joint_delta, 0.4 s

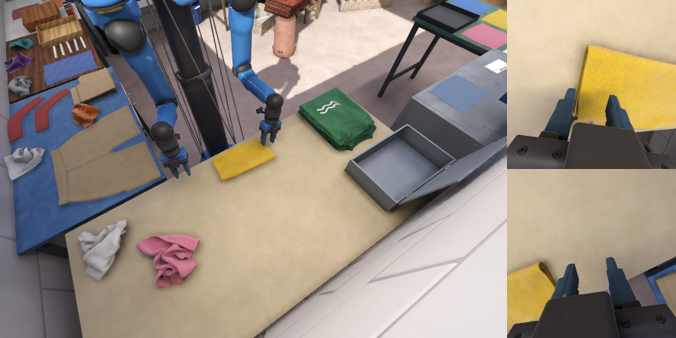R joints 15 -18 137 -1 -107 4, 335 -285 968, 20 -7 -98, -33 -94 0, 41. L joints -3 -19 120 13 -95 2, 336 151 875, 9 -23 -97, -6 -97 23, 44. Torso joints 757. Base. Camera 939 -247 1792, -47 23 -85, 53 85 -6

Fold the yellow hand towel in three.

R499500501499499500500 L484501460484538498500 B500500500
